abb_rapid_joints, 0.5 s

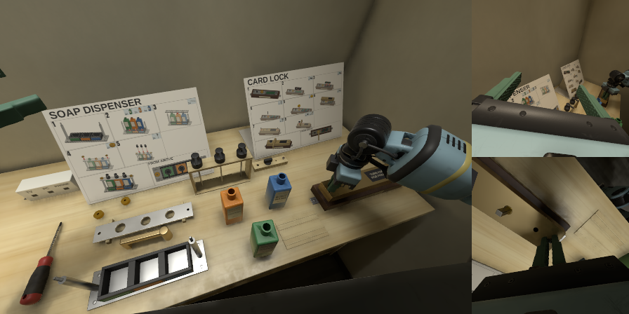R joints 73 61 -55 110 -109 95 161, 452 -341 74, 0 0 -100, -88 47 0, 8. L joints 43 51 18 133 -96 56 -9, 475 283 421, 76 -65 -7, -65 -75 -14, 110. Torso joints 425. Base. Head -7 48. Camera 183 -10 551, 66 -8 -74, -13 -99 0
T_ROB_R: MoveAbsJ [73.2,60.5,-54.7,110.4,-108.6,94.5,161.1], vmax, fine, tool0;
T_ROB_R: g_MoveTo 8.0;
T_ROB_L: MoveAbsJ [43.2,50.8,17.7,132.8,-96.5,56.4,-8.7], vmax, fine, tool0;
T_ROB_L: g_MoveTo 110.0;
Set_torso [424.6];
Set_base [0.0,0.0,0.0];
Set_head [-7.2,48.1];

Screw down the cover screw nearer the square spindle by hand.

T_ROB_R: MoveAbsJ [77.4,61.7,-60.0,110.7,-107.2,92.4,103.7], vmax, fine, tool0;
T_ROB_R: g_MoveTo 13.0;
T_ROB_L: MoveAbsJ [43.5,51.0,17.7,132.8,-96.4,56.4,-8.5], vmax, fine, tool0;
Set_torso [423.5];
Set_base [-0.2,0.0,0.0];
